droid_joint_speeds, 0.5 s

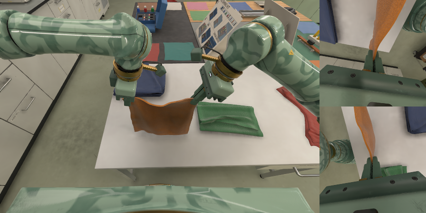R joints 64 42 -53 124 -132 114 -55, 381 -113 1081, 0 38 -93, 100 1 0, 3. L joints 100 25 -94 114 136 -122 40, 381 106 1075, 0 21 -98, -100 0 0, 3. Torso joints 389. Base. Head 0 55. Camera 121 0 1415, 57 0 -82, 0 -100 0

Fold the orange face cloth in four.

[-0.05, -0.01, -0.05, -0.10, -0.03, -0.08, -0.06, 1.00, -0.10, -0.01, -0.01, -0.08, -0.12, 0.01, -0.08, 0.99, 0.000, 0.000, 0.000, 0.000, 0.00, 0.00]
